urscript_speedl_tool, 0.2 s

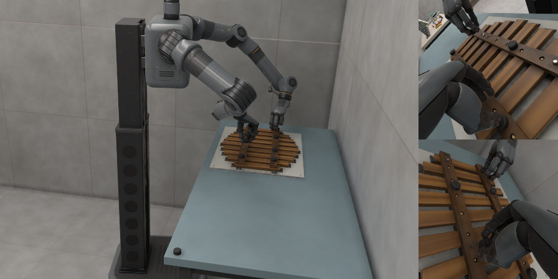R 191 729 1806, 0 100 0, 82 0 57, 17, tips 17 31 124, 25 64 125, 6 64 125, -13 41 59. L 354 748 2028, 1 100 2, 41 -2 91, 31, tips 17 -23 123, 26 -70 124, 6 -70 124, -13 -40 67. Base. Camera 814, 2 38 93, 100 -4 0

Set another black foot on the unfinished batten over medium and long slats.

speedl(in_tool([0.028, 0.008, 0.068, 0.00, -0.02, -0.06]), a=5) # right
rq_move(251) # right
set_thumb([0.000, 0.000, 0.000]) # right
set_index([0.000, 0.000, 0.000]) # right
set_middle([0.000, 0.000, 0.000]) # right
set_ring([0.000, 0.000, 0.000]) # right
speedl(in_tool([0.000, 0.000, 0.000, 0.00, 0.00, 0.00]), a=5) # left
rq_move(170) # left
set_thumb([0.000, 0.000, 0.000]) # left
set_index([0.000, 0.000, 0.000]) # left
set_middle([0.000, 0.000, 0.000]) # left
set_ring([0.000, 0.000, 0.000]) # left
set_base([0.000, 0.000, 0.00])
